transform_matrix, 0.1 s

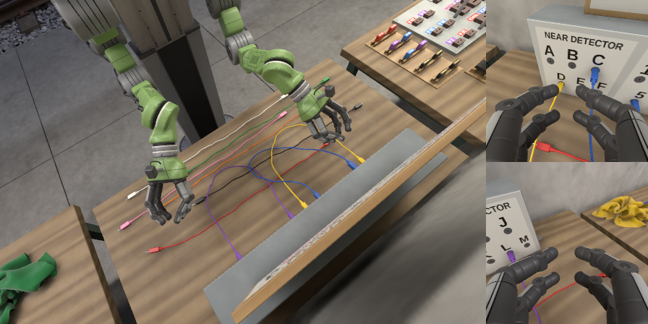R 560 -320 163, 72 -48 -50, -56 -83 0, 20, tips 18 -18 146, 18 18 146, -18 17 146, -18 -18 147. L 642 180 144, 83 22 -51, 26 -97 0, 20, tips 18 18 147, 18 -18 147, -18 -17 146, -18 16 146. Base. Camera 796 -205 710, -40 19 -90, 59 80 -10
right matrix: 0.414 -0.555 0.721 0.560 -0.281 -0.832 -0.479 -0.320 0.866 -0.004 -0.500 0.163; gripper: 0.020; thumb: 0.018 -0.018 0.146; index: 0.018 0.018 0.146; middle: -0.018 0.017 0.146; ring: -0.018 -0.018 0.147
left matrix: 0.496 0.262 0.828 0.642 0.137 -0.965 0.223 0.180 0.858 0.003 -0.514 0.144; gripper: 0.020; thumb: 0.018 0.018 0.147; index: 0.018 -0.018 0.147; middle: -0.018 -0.017 0.146; ring: -0.018 0.016 0.146
base: 0.000 0.000 0.000

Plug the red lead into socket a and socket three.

right matrix: 0.357 -0.698 0.621 0.551 -0.351 -0.716 -0.603 -0.355 0.866 -0.003 -0.501 0.158; index: 0.018 0.018 0.147; ring: -0.018 -0.017 0.147
left matrix: 0.465 0.426 0.776 0.636 0.216 -0.905 0.368 0.197 0.859 -0.004 -0.512 0.141; ring: -0.018 0.017 0.147
